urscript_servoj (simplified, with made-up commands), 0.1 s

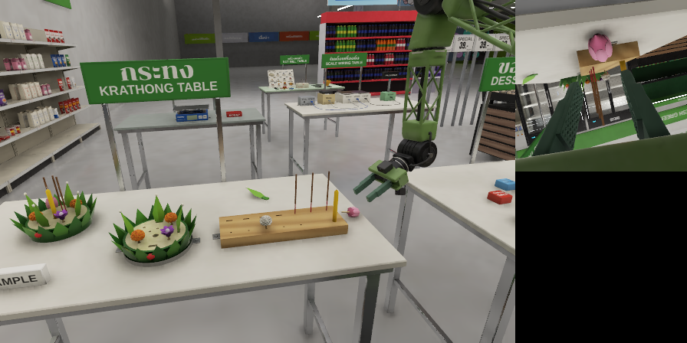R joints 19 62 122 77 62 -7, 680 7 65, 5 89 -45, -100 4 -2, 47. Torso joints 816. Base. Camera 63 678 490, 83 -42 -36, -46 -89 -3
servoj([0.3295, 1.0876, 2.1333, 1.3358, 1.0872, -0.1135])
rq_move(140)
set_torso([0.816])
set_base([0.000, 0.000, 0.0000])

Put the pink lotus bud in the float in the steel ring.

servoj([0.3316, 1.1101, 2.1257, 1.3169, 1.1182, -0.1019])
set_base([0.000, 0.000, 0.0003])
